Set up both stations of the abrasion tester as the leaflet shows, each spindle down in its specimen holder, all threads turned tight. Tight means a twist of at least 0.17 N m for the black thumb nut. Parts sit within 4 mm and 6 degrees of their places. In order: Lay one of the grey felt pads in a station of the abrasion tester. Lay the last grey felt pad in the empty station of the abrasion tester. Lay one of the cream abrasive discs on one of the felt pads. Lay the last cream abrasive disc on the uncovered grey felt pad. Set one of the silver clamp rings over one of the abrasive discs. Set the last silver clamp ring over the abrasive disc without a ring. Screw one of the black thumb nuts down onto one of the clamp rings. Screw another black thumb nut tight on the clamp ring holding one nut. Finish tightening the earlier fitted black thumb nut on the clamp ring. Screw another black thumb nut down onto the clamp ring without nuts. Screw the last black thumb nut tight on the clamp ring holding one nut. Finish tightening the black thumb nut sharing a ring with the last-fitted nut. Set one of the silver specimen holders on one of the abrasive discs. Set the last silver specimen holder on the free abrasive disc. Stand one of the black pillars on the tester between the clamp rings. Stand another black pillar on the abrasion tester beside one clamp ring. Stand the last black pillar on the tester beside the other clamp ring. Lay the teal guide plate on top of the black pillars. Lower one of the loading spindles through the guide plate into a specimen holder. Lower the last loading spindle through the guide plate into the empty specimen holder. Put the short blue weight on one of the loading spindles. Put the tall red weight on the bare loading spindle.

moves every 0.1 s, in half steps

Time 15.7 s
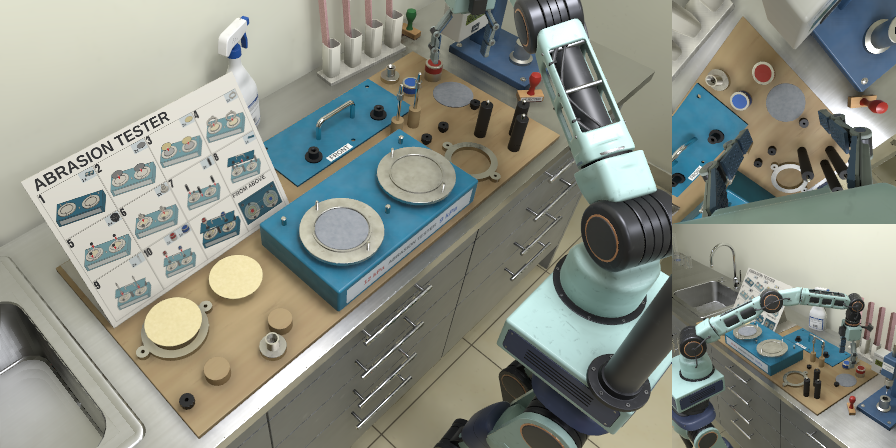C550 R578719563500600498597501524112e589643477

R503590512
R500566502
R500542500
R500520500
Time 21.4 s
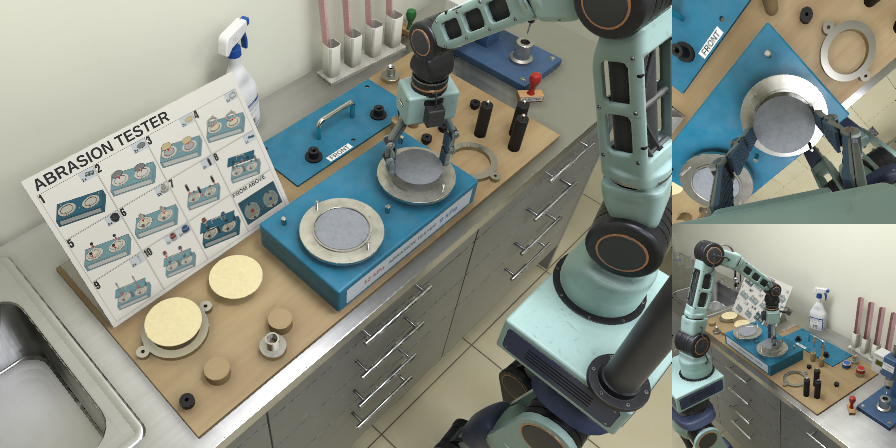C550 R544718473500600500597500523099e586595417

R500510502
R500520504
R500522504
R500516500
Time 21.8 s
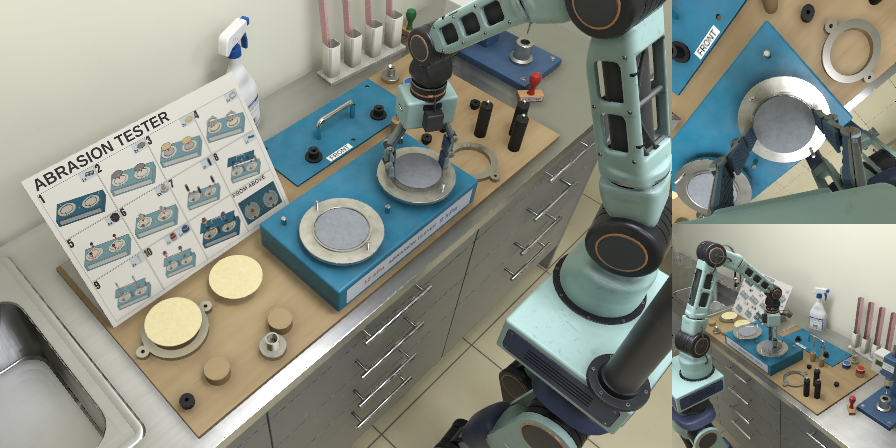C550 R544721474500600500597500523099e584596419

hold
R500502500
hold
hold
R500500502500500500513
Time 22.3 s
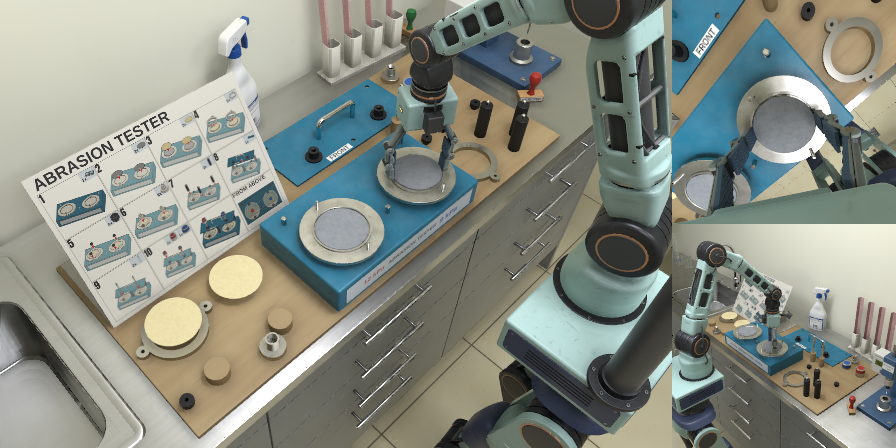C550 R544722474500600500597500523099e584596419

hold
hold
hold
hold
hold
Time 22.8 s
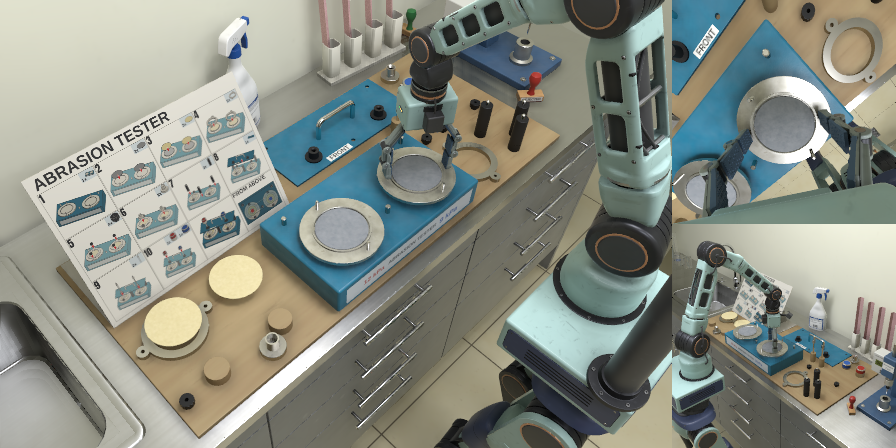C550 R544722474500600500597500523112e584596419

R496478498
R488454492
R463446476
R436454461
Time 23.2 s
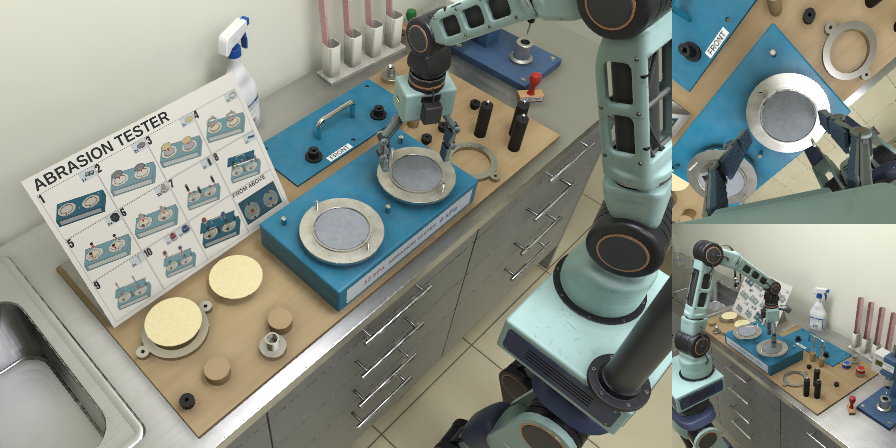C550 R541714472499600500597501523112e587595416

R416476450
R410496446
R406508446
R406512446500500500500
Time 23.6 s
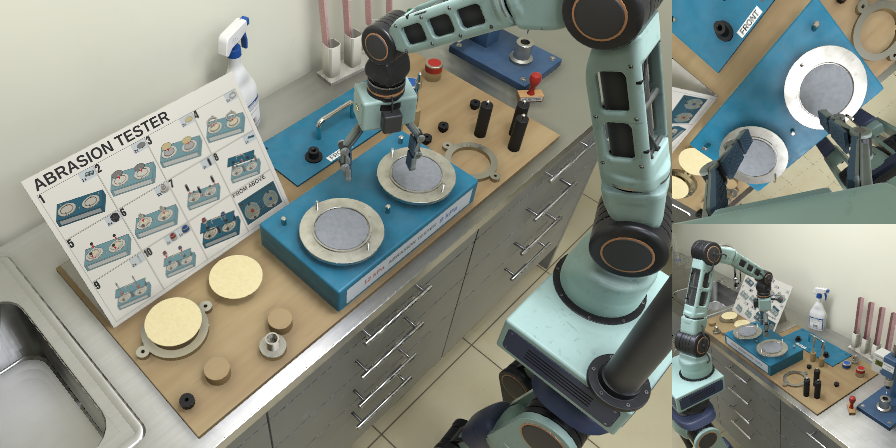C550 R522711461500600500597500523112e580596413

R408516444
R408516444
R406514446
R408514446
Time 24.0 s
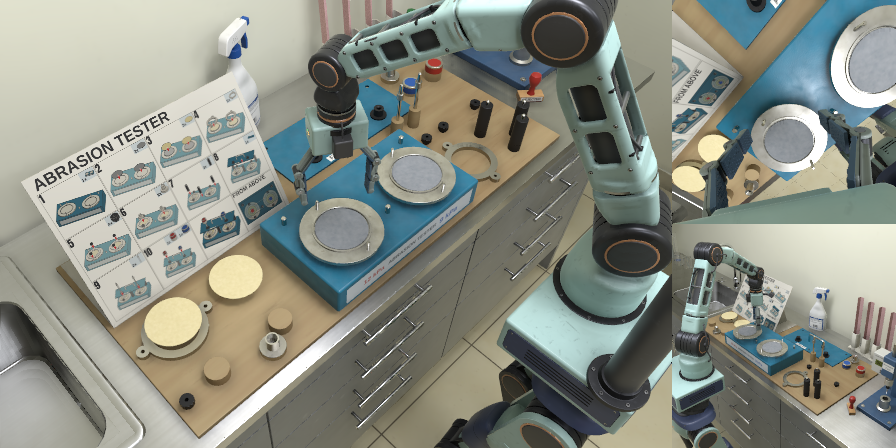C550 R501714449501600500597499523112e568602412

R408514444
R406514444
R408514446
R410514448
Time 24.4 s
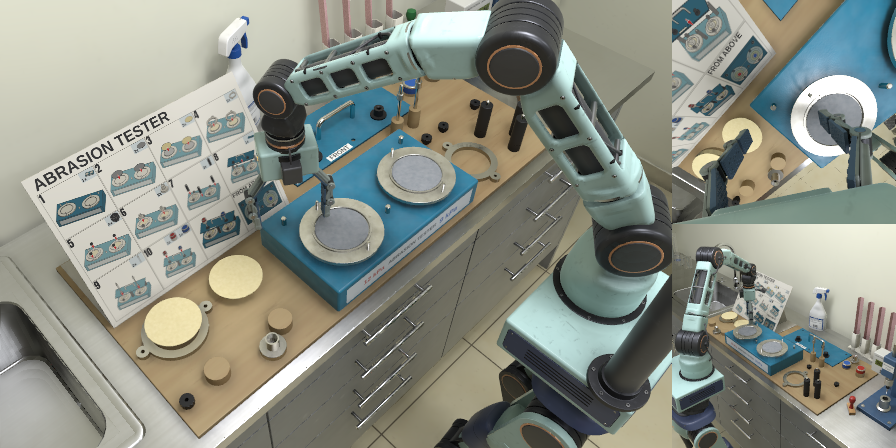C550 R481717436501600500597499523112e555610409

R410516446
R408520446
R420532455
R437544463
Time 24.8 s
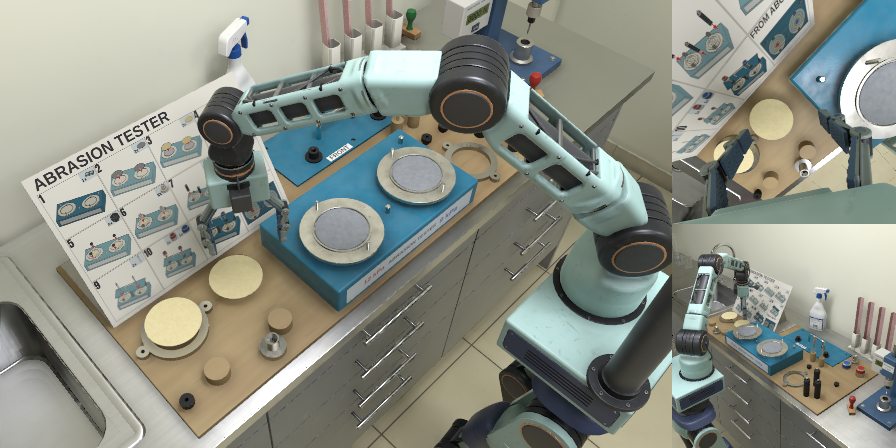C550 R462722425501600500597499523112e542623406

R463546478
R486536493
R498518500
hold
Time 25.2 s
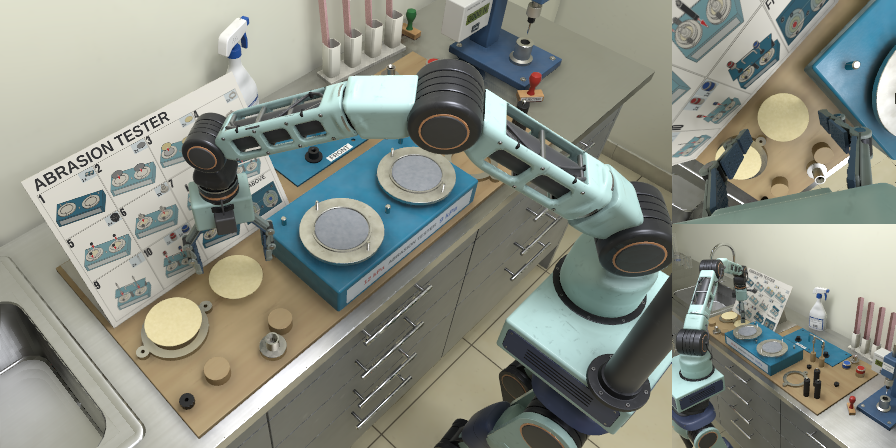C550 R457730422500600500597500523112e537629405

hold
hold
hold
hold
hold
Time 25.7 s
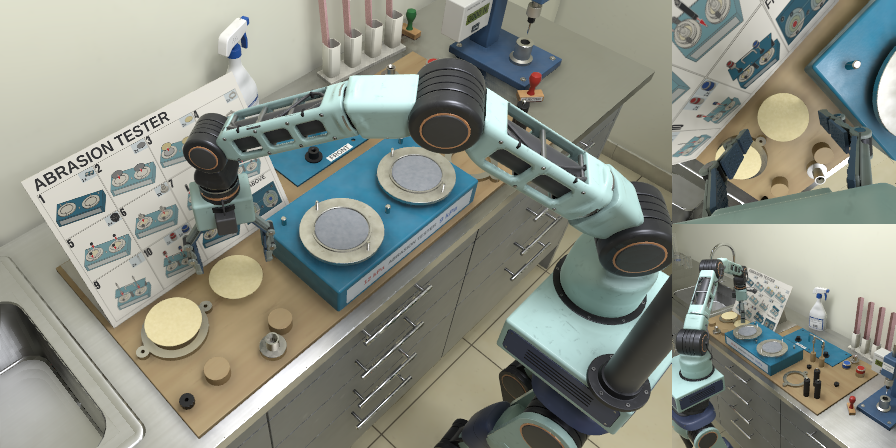C550 R457730422500600499597500523112e538629405

R498518500
R498536500
R498540500
R500532500
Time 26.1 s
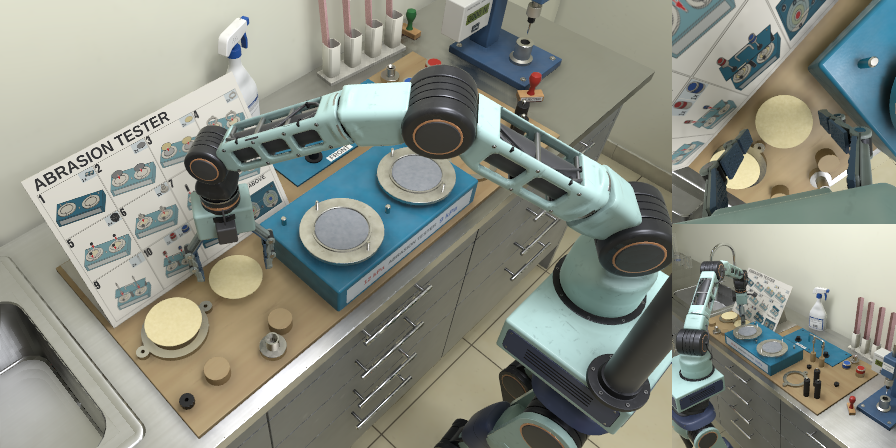C550 R457736422500600499597500523112e536631406

R500524500
R500520500
hold
hold
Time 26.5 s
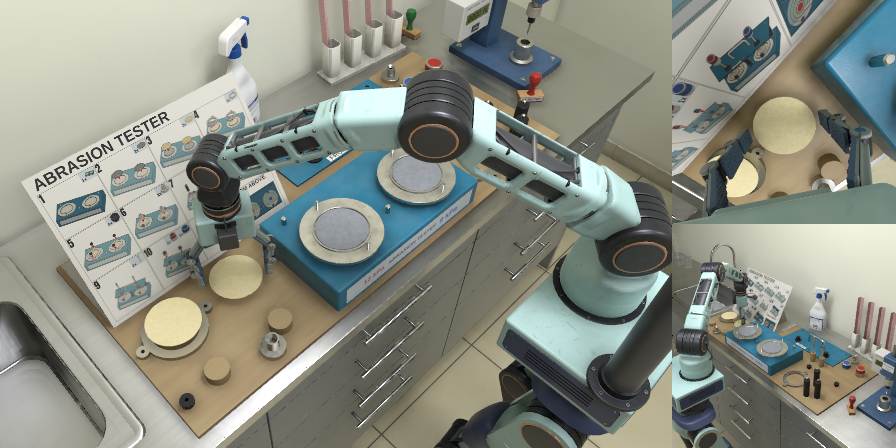C550 R457740422500600499597500523112e535633406

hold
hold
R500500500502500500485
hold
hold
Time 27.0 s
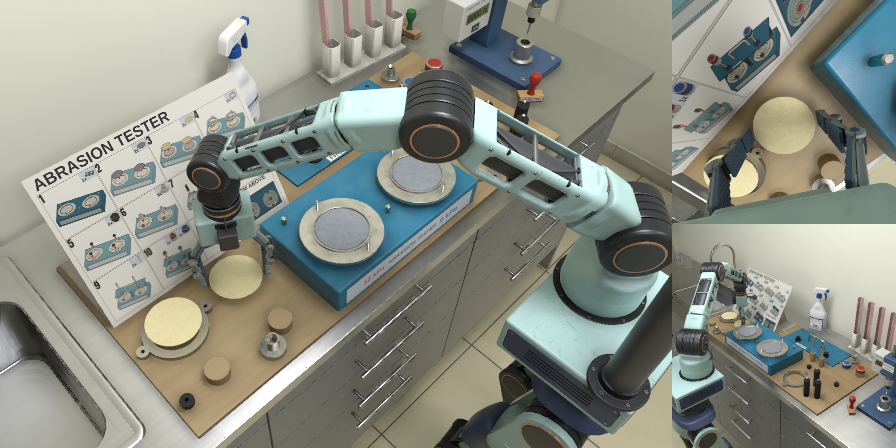C550 R457739422500600500597500523100e535633405

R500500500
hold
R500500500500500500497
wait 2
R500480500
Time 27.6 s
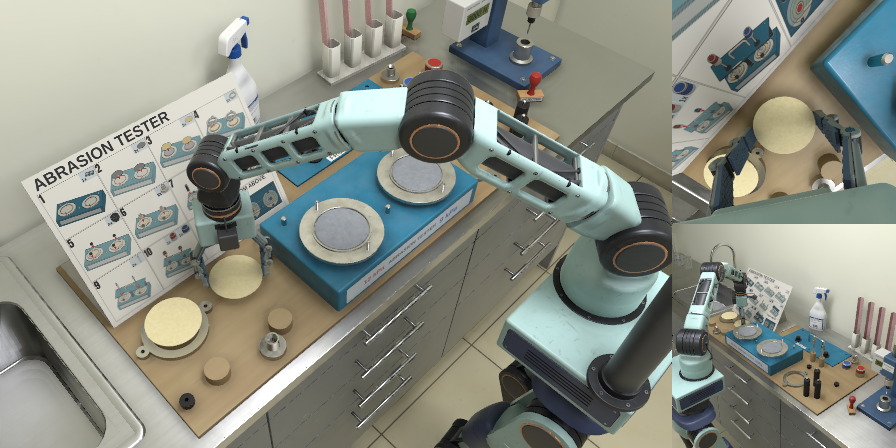C550 R457739422500600500597500523099e535633405

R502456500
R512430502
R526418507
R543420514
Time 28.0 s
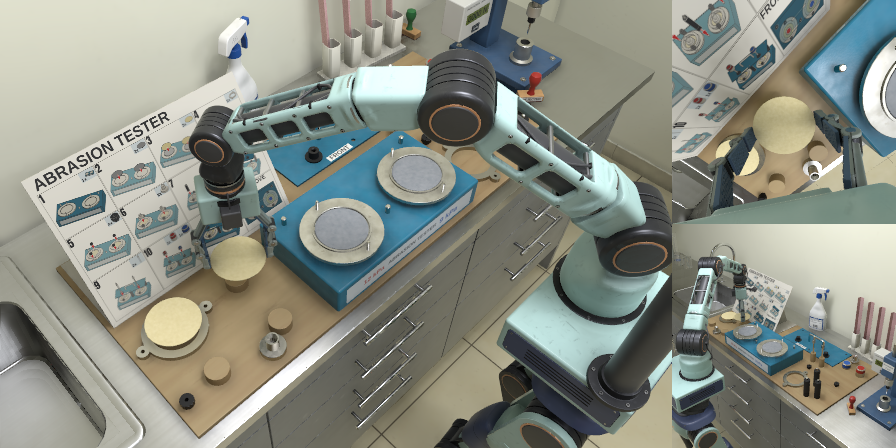C550 R461724423499600500597501523100e540625405

R563430521
R577450525
R587466528
R593480528
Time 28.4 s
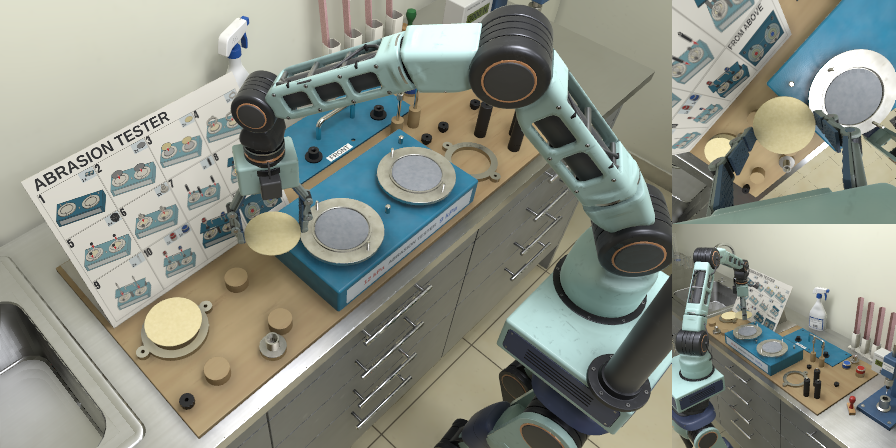C550 R478714429499600500597501523099e554611406

R595488528
R595494528
R595498530
R585504528
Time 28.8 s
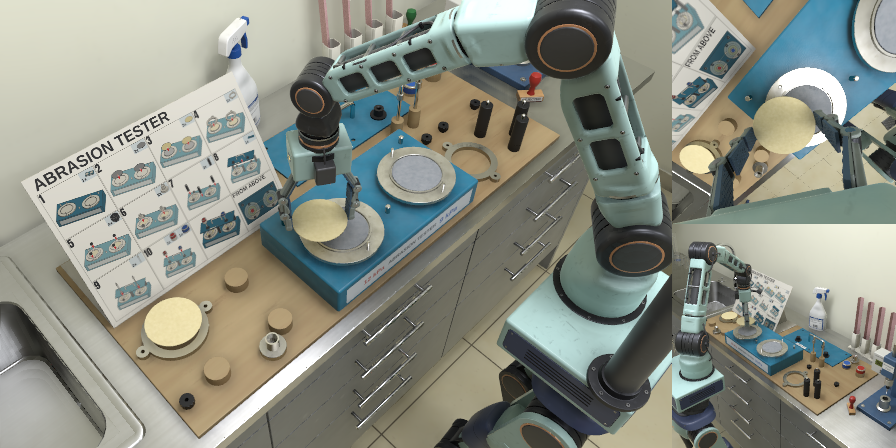C550 R499713435499600500597501523099e569601407

R571512523
R545520514
R518522505
R502516500
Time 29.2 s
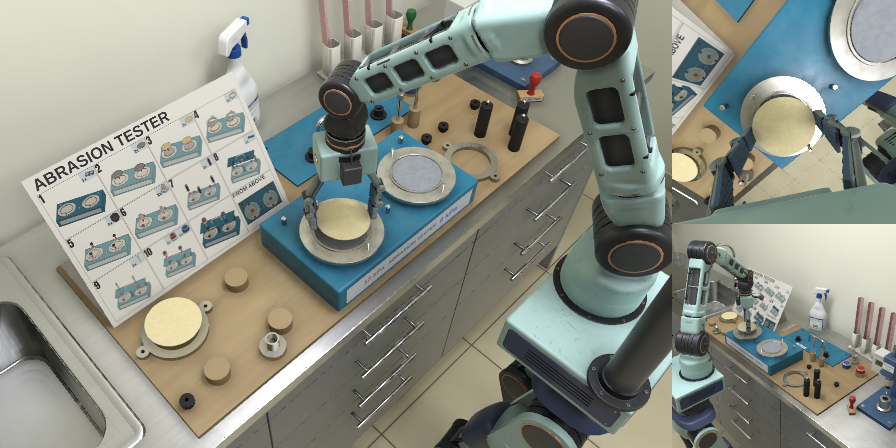C550 R507717437499600500597500523099e574598407

hold
R500500500
hold
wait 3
R498510502
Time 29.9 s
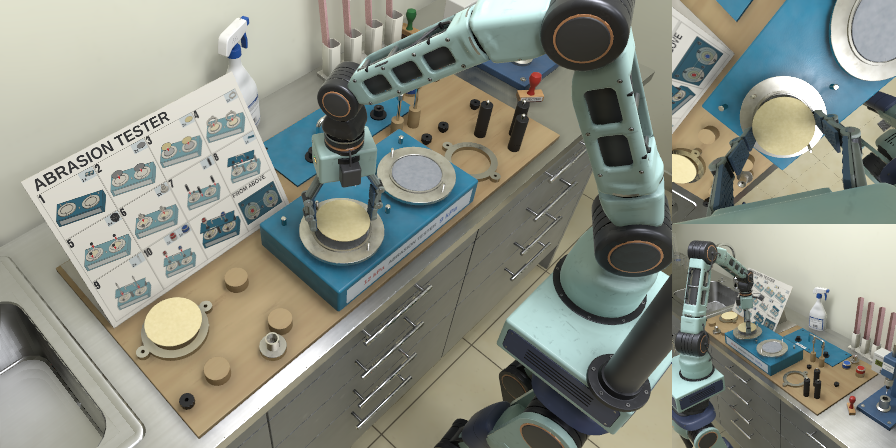C550 R507717437500600500597500523099e573598407

R498520502e484508497
R500522502
R500516500
R500508500
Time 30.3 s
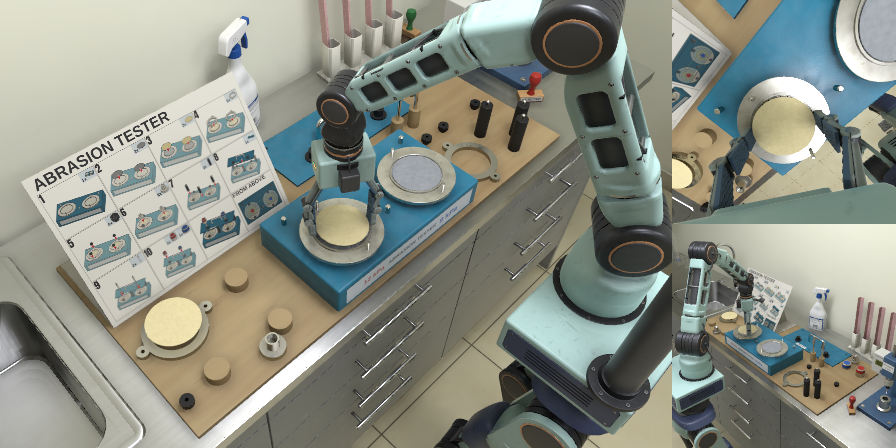C550 R506721438500600500597500523099e570600407

hold
hold
R500500500498500500513
hold
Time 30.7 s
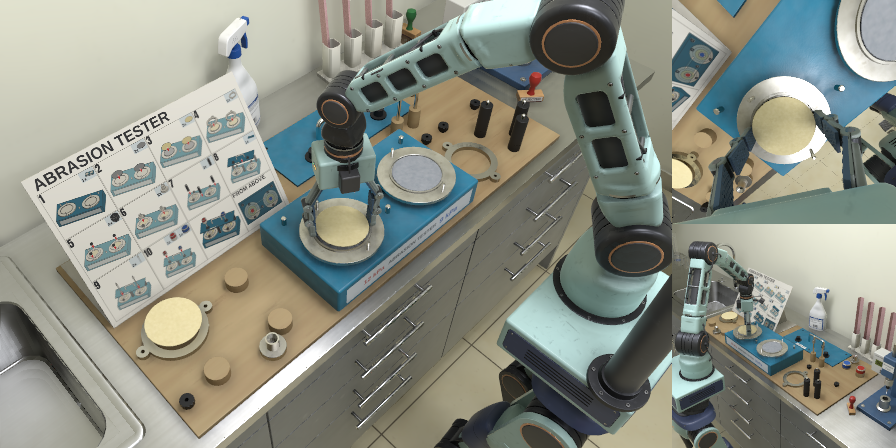C550 R506722438500600500597500523101e570600407

hold
hold
hold
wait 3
R500478500
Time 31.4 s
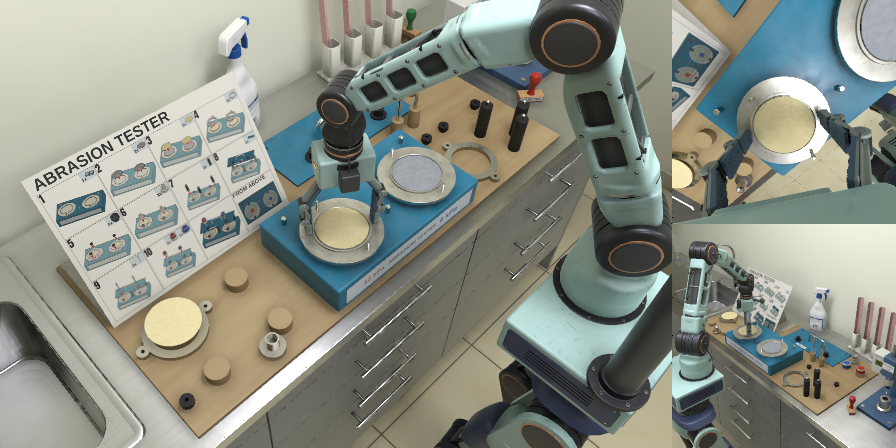C550 R506722438500600500597500523112e570600408

R500456500
R500450500
R500462500
R500480500
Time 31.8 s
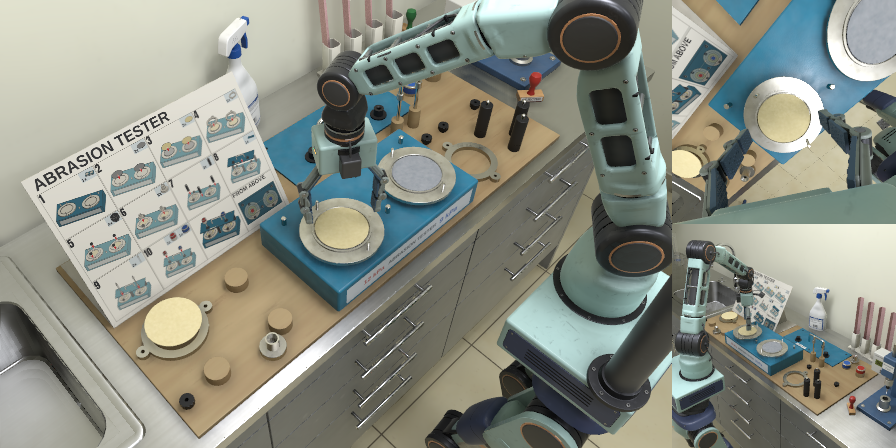C550 R506712438500600500597500523112e575597406

hold
hold
hold
B500502500
B501508500
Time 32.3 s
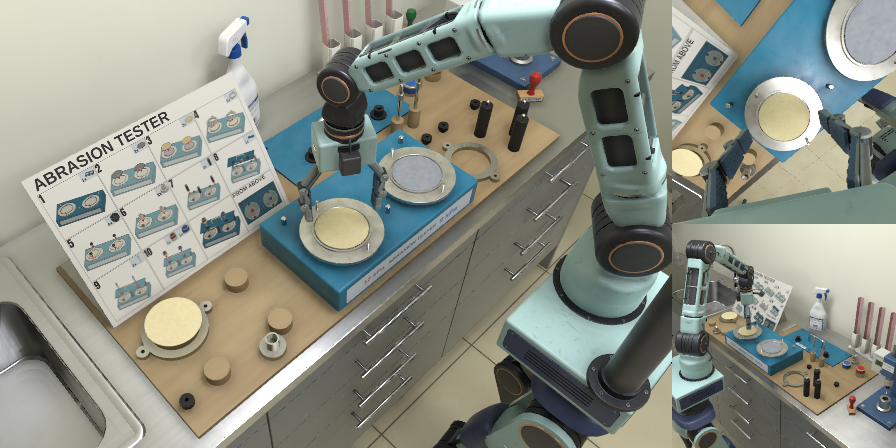C550 R506712438500600499597500523112e575597406

B501517499
B501524499
B502528499
B502527499
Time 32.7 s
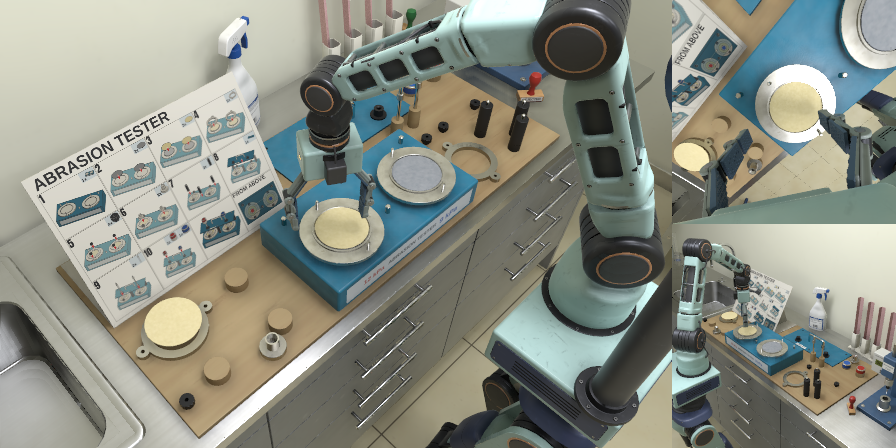C550 R499712432500600499597500523112e568597400

B501523498
B500514499
hold
hold
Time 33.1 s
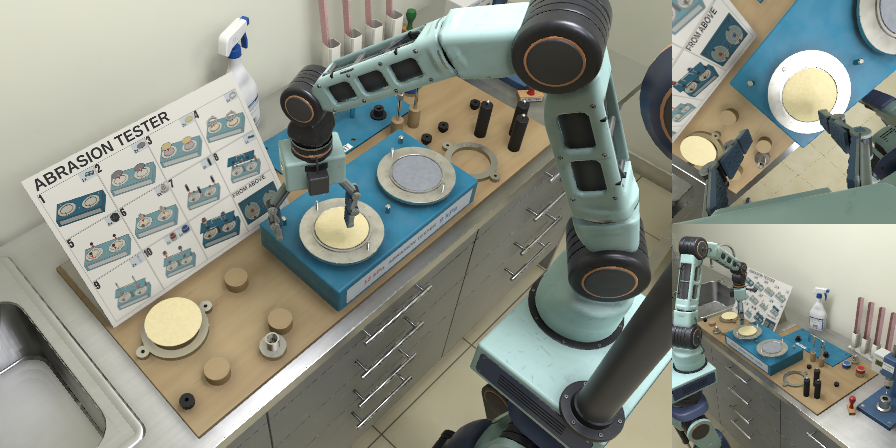C550 R494712427500600500597500523112e563597396

R502500502500500500500
hold
hold
hold
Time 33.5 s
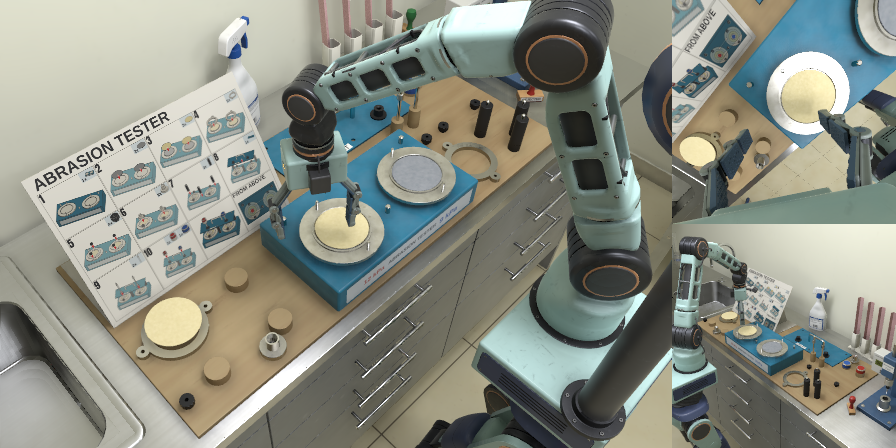C550 R495712428500600500597500523112e563597396

R488486494
R471476487
R443490474
R418512461
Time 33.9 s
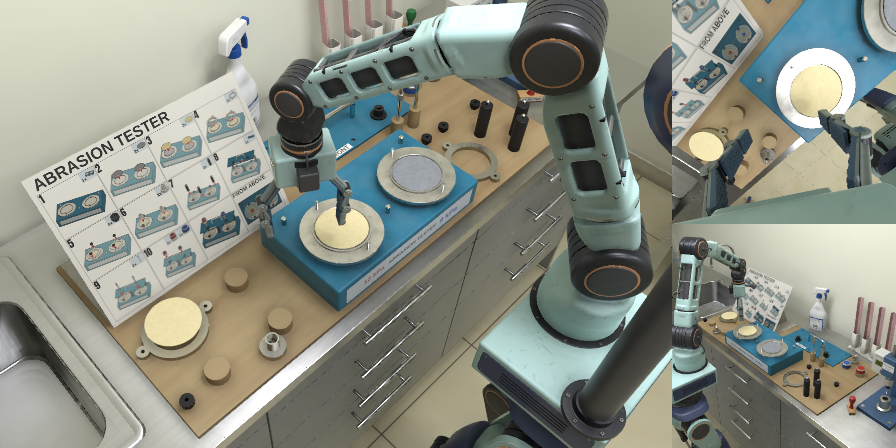C550 R488709425500600500597500523112e560599396

R406526456
R404528454
R408528454
R406526454
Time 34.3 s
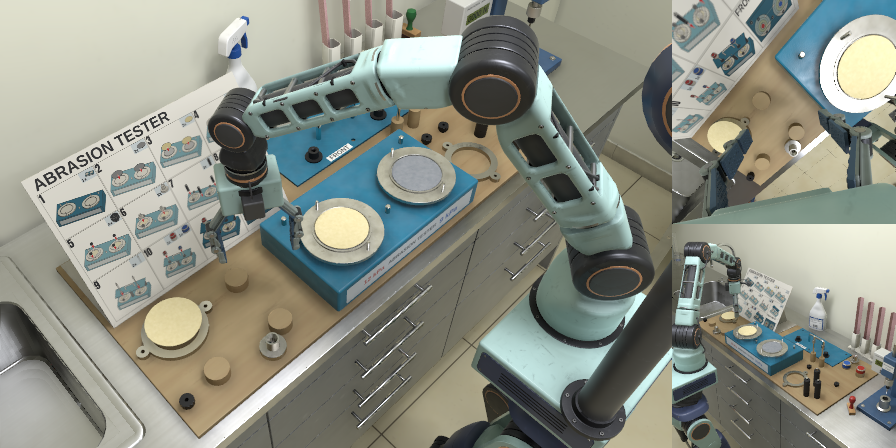C550 R468714415501600500597499523112e544609394

R406528456
R406528456
R406528456
R406528456500498502500
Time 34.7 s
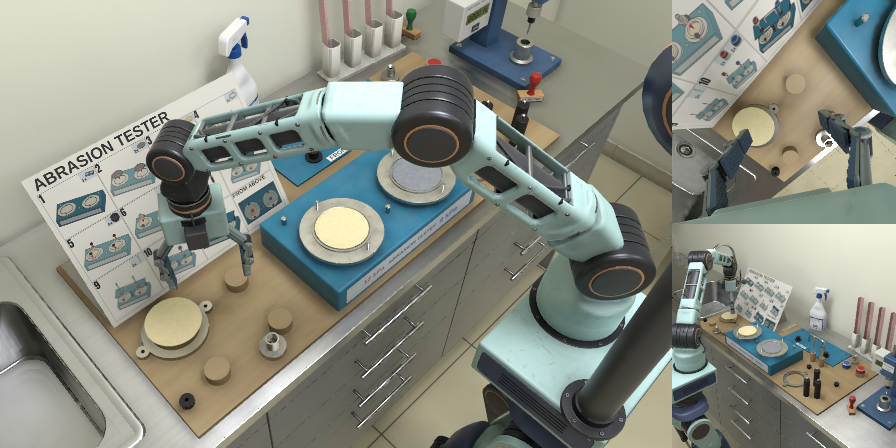C550 R447720405501600500597499523112e529624391

R414532460
R427536465
R453534478
R478530491
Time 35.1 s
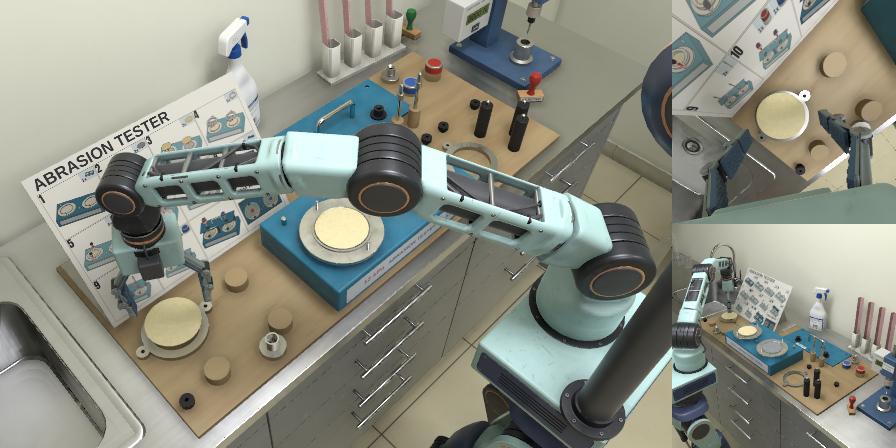C550 R432728398501600500597499524112e518643389

R494516500
hold
hold
hold
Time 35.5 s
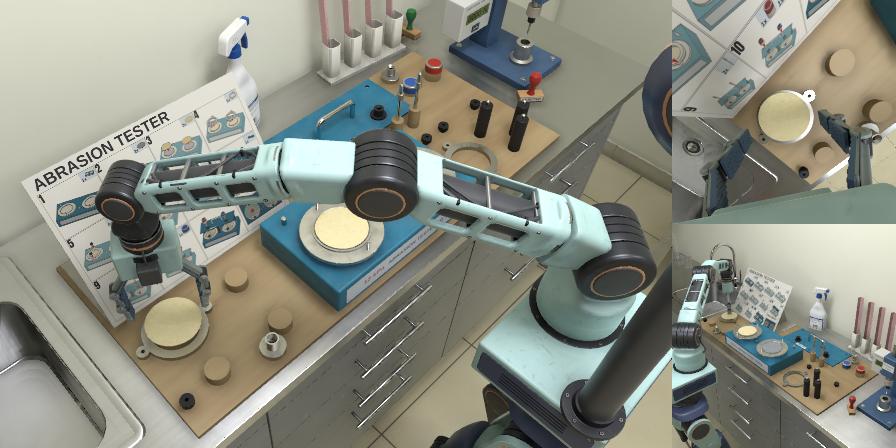C550 R431730398500600500597500524112e517644389

hold
hold
hold
R500518500
R500536500
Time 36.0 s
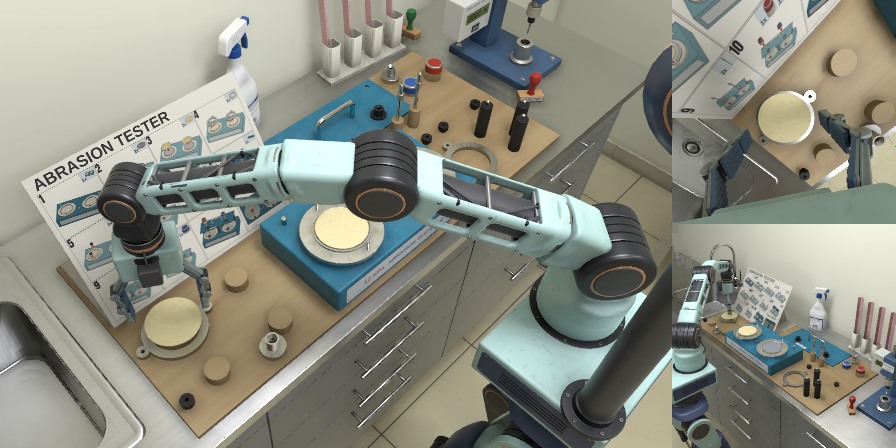C550 R432732398500600500597500524112e517644390

R502540500
R500532500
R500524500
R500518500
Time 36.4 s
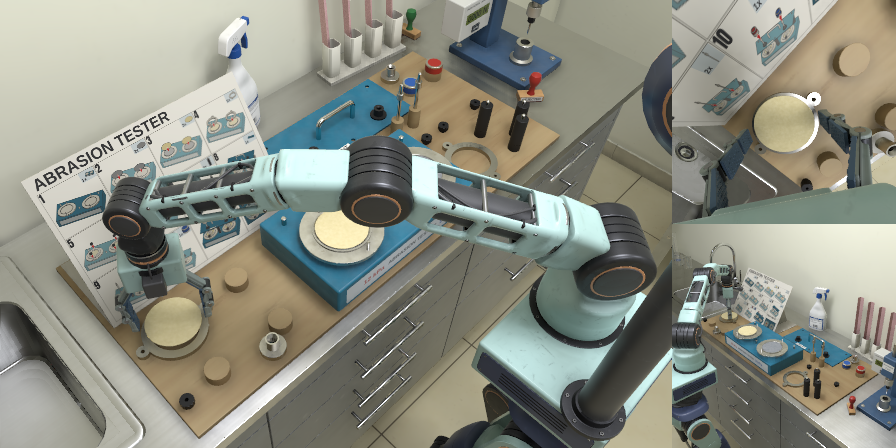C550 R431739398500600500597500524112e516647390

R500510500
hold
hold
hold
R500500500500502500485
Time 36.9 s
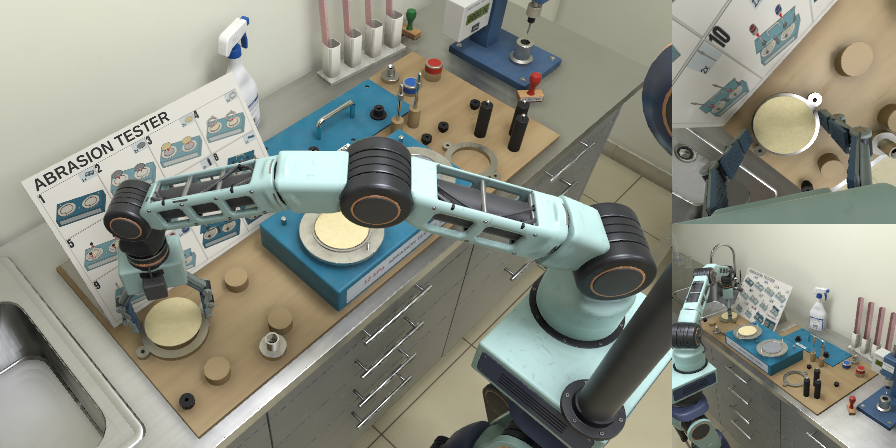C550 R431739398500600500597500523112e516647390

hold
hold
hold
hold
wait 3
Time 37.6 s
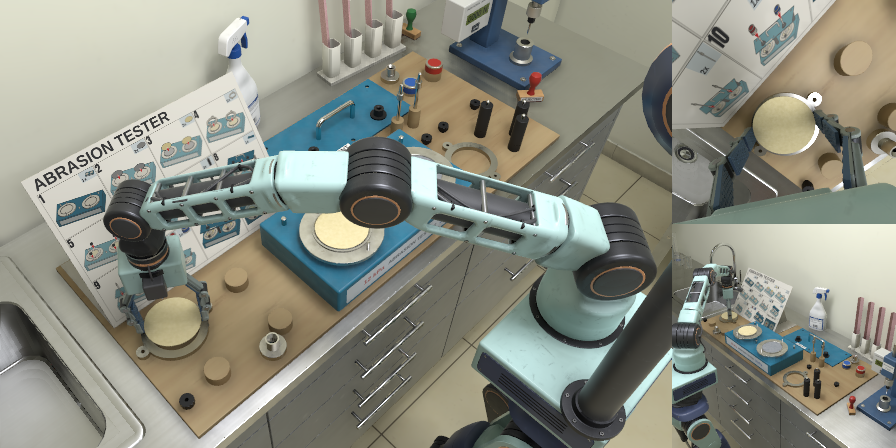C550 R431739398500600500597500523099e516647390

R502476500
R506448504
R519420513
R537410526
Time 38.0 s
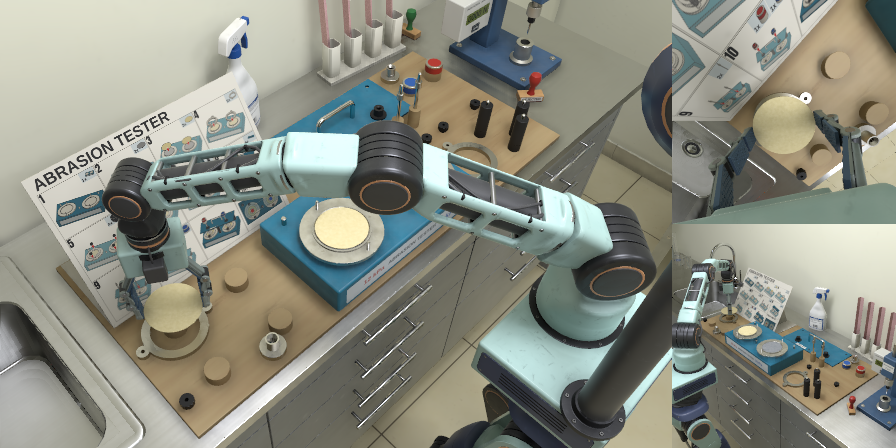C550 R434727400500600500597500523099e519641390

R558418538
R574438549
R584456558
R590470562
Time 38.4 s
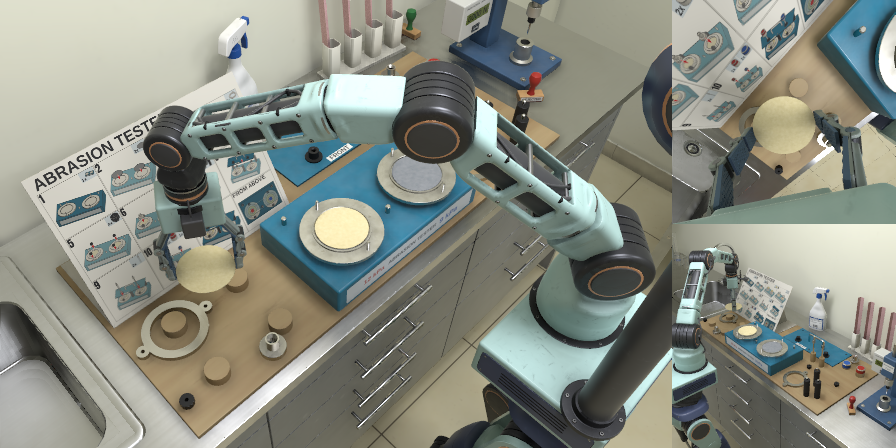C550 R451715411499600500597501523099e531621393

R592482562
R592488560
R592492560
R593494562
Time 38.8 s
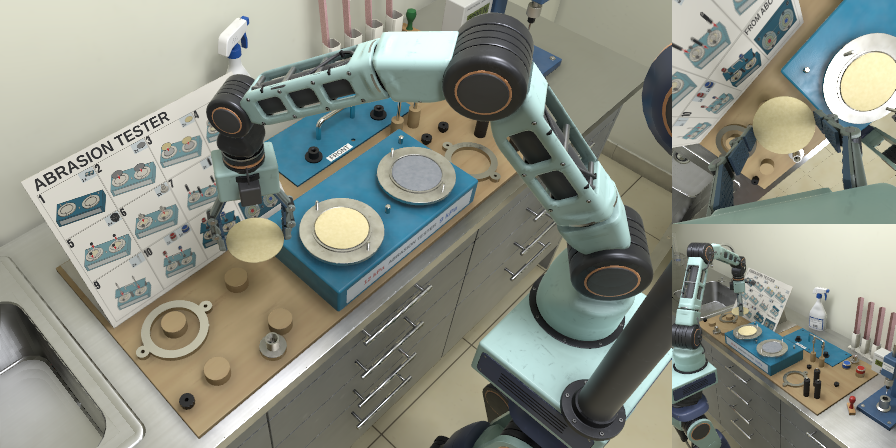C550 R471712424499600500597501523099e545608397

R593496562
R593494562
R592494562
R593494564
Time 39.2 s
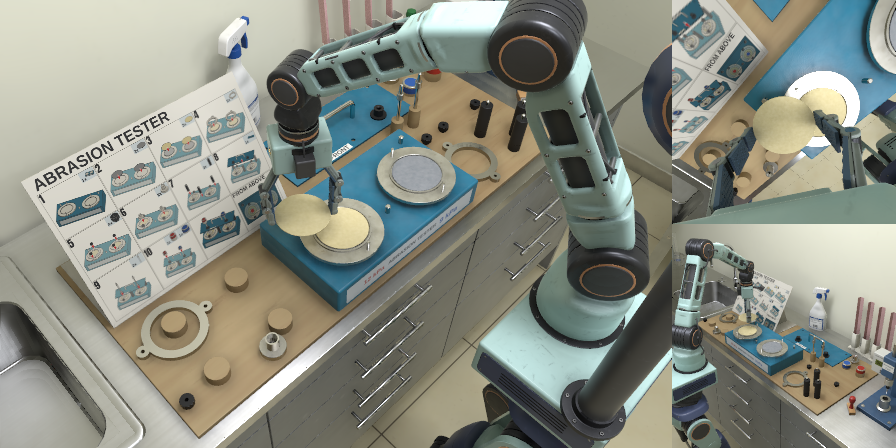C550 R491711438499600500597501523099e558601401

R593494562
R593494562
R593496562
R592496562
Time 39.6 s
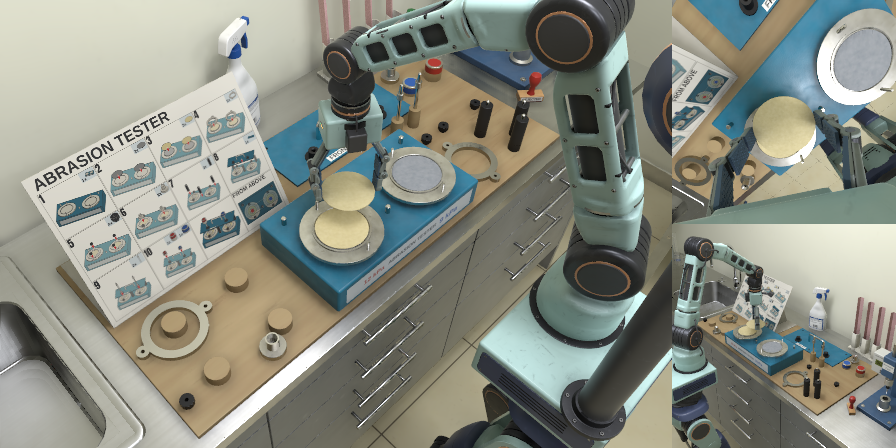C550 R512710451500600500597501523099e569596403

R592494562
R593494562
R592496562
R590500560
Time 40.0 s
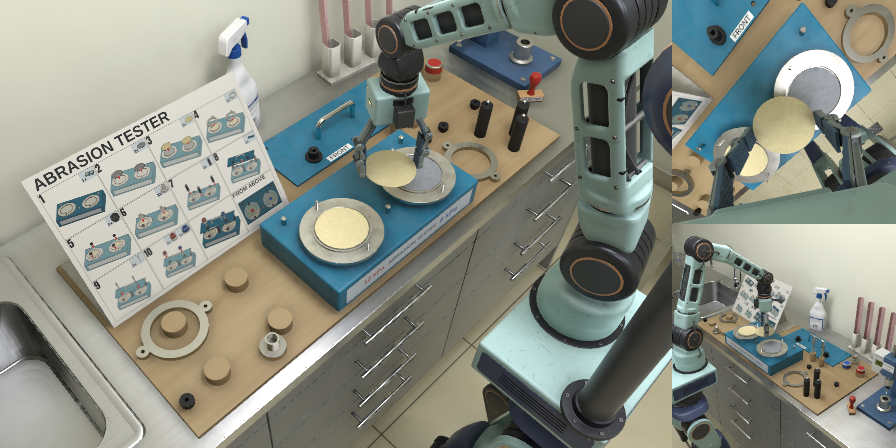C550 R532709465500600500597500523099e577594405

R582514553
R570530547
R543538530
R516534511
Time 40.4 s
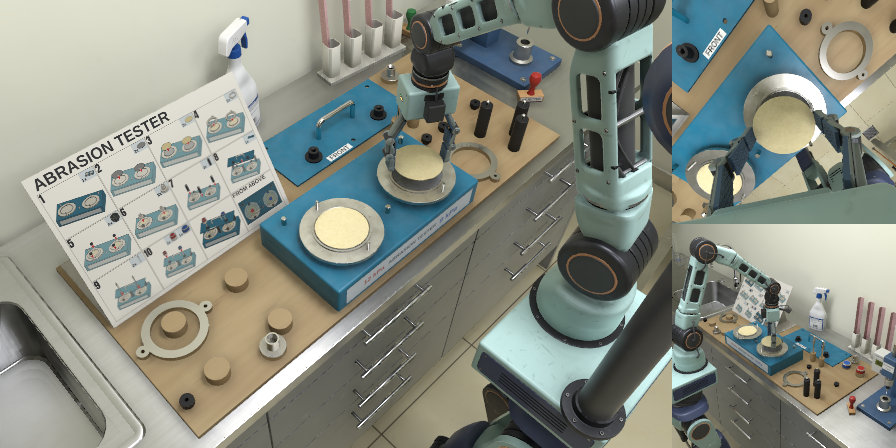C550 R544716473500600499597500523099e578595410

R502520500
hold
R500500500
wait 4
R500506502
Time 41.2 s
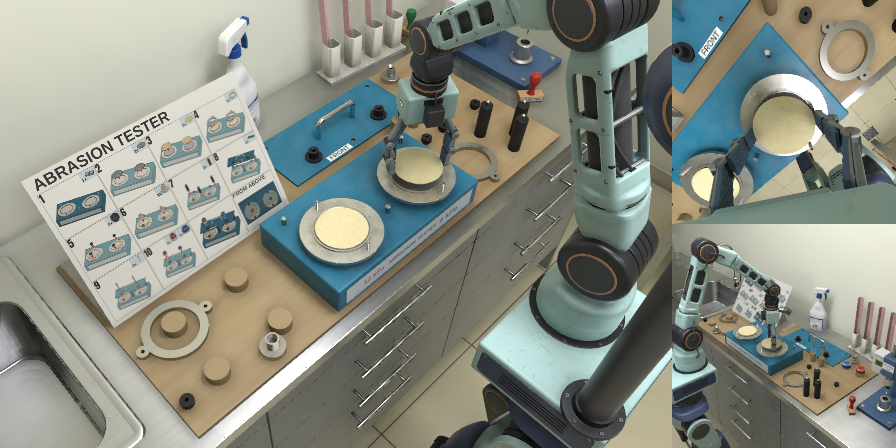C550 R544717473500600500597500523099e577595411

R500510504500498502500
R502514504
R502514504
R500514502
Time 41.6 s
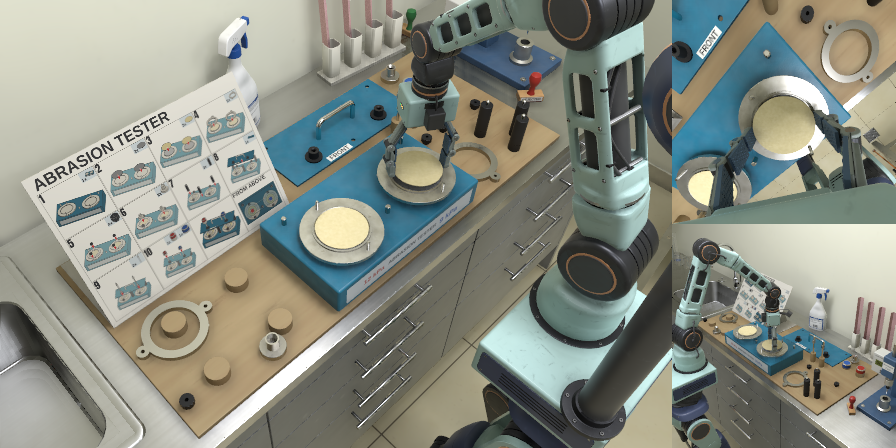C550 R545720474500600500597500524099e576596412

R500512502
R500508500
hold
hold
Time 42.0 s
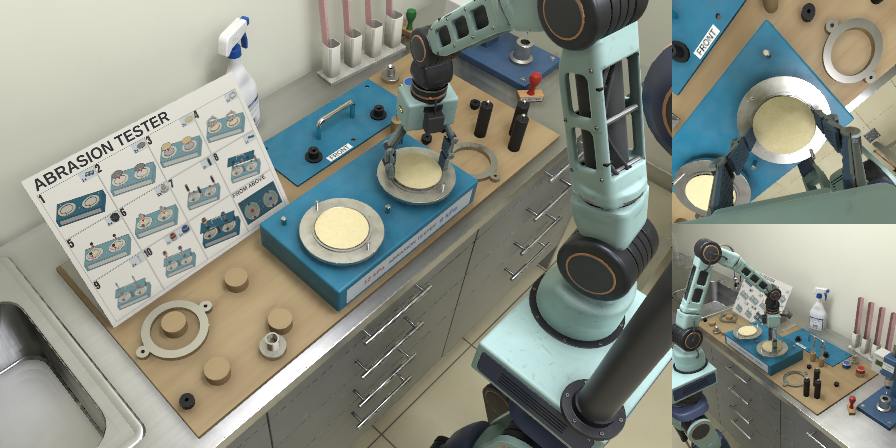C550 R544722474500600500597500524099e575597413

R500500500500500500513
hold
hold
hold
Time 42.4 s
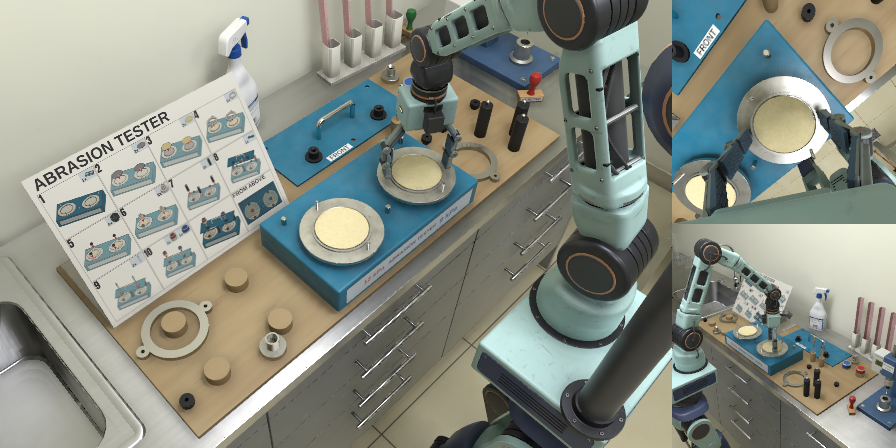C550 R544722474500600500597500524112e575597413

hold
hold
R508484506
R519470515500502500504
R543474536500504500500
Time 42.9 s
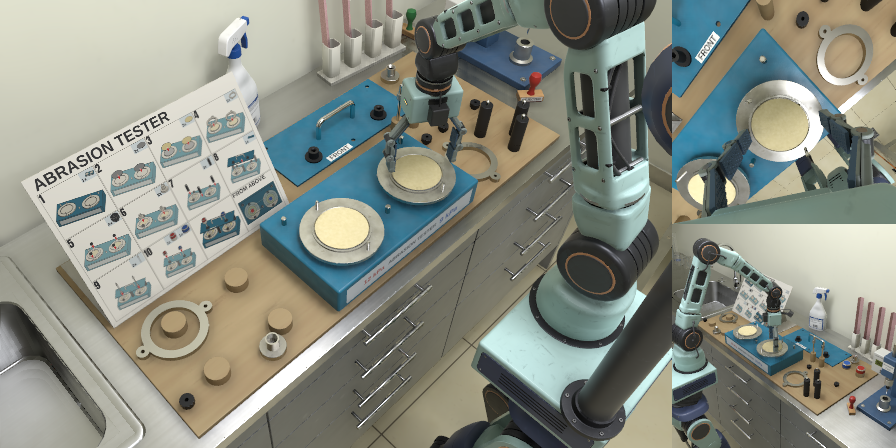C550 R548718476500600500597500523116e577596412

R562488555500506500506e503504518
R571498563498510500500
R575500563500510500504
R577506563500510500500
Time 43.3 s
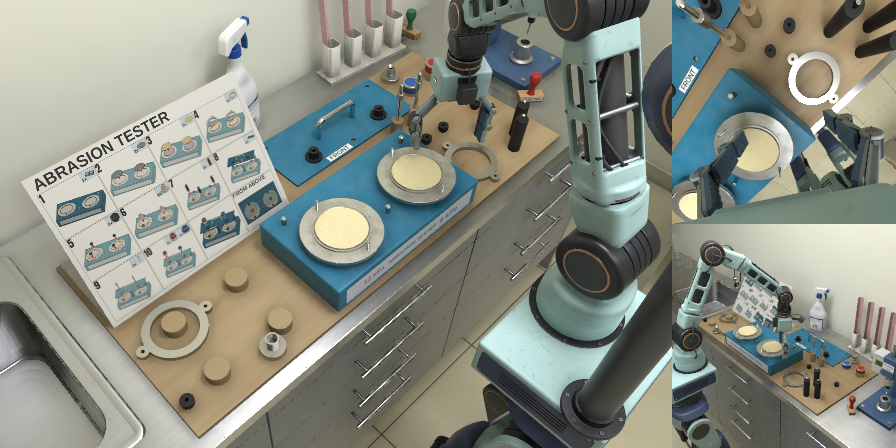C550 R563717490499600500599501516124e578597418

R575514563502510500503
R570532559502510498500
R560548551500510498500
R542562538500508500500
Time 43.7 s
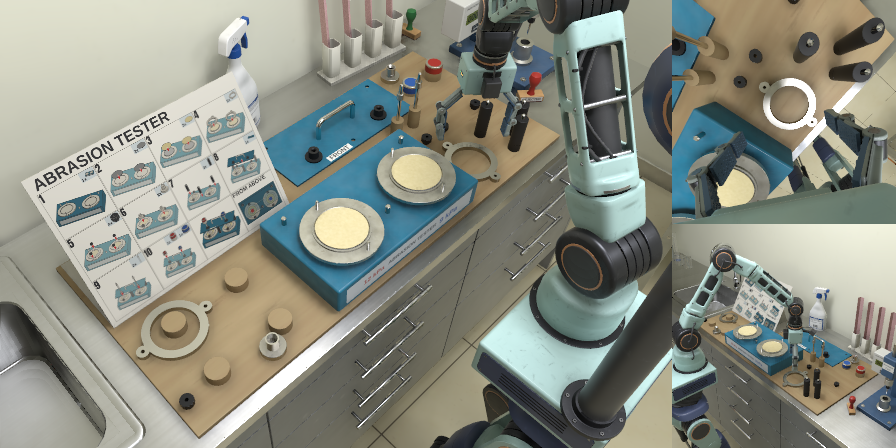C550 R578725502500600499600500509127e578603430

R525568523502506500500
R512554508
R502536502502502498503
R500516500
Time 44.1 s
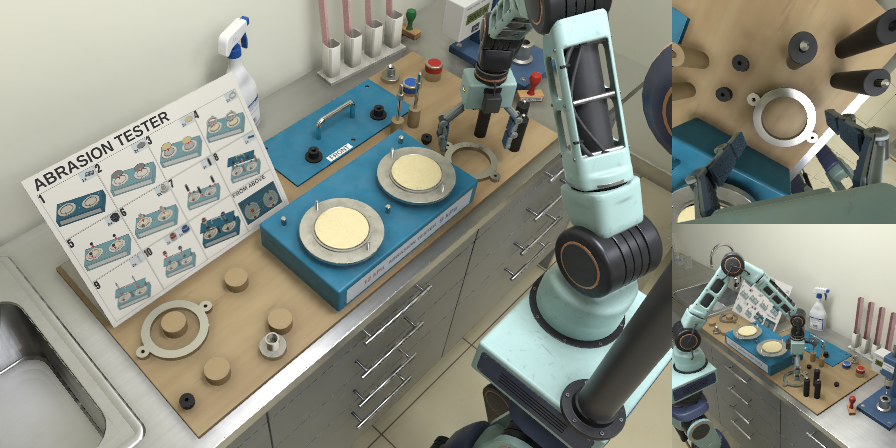C550 R580735504500600500600500506130e577608438

hold
hold
hold
hold
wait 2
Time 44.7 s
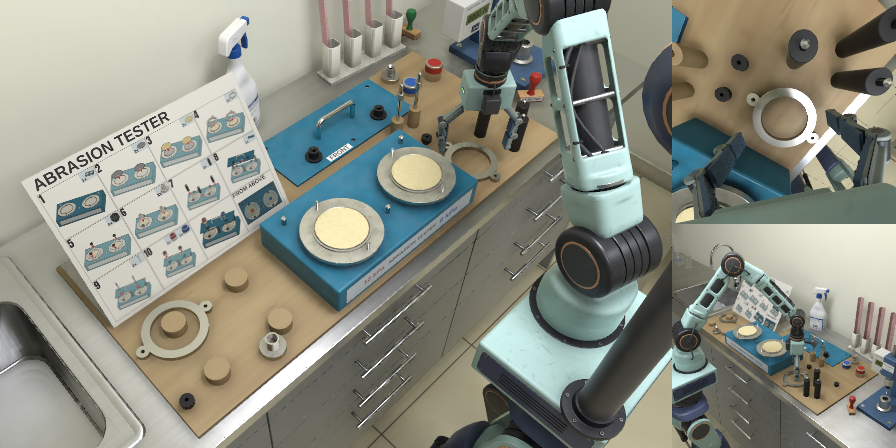C550 R580736504500600500600500506130e577608438

R500518500
R502536500
R502540500
R500532500500502502500
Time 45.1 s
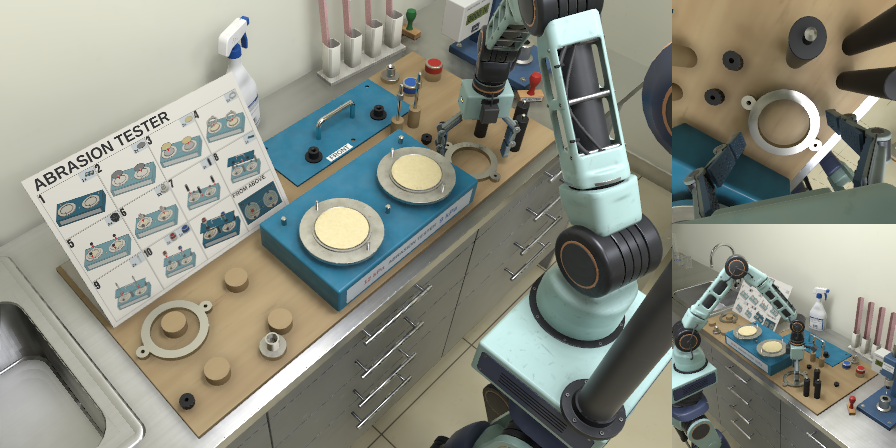C550 R580742504500600500600500506130e576611441

R500524498
R500518500500500500500
R500510500
hold
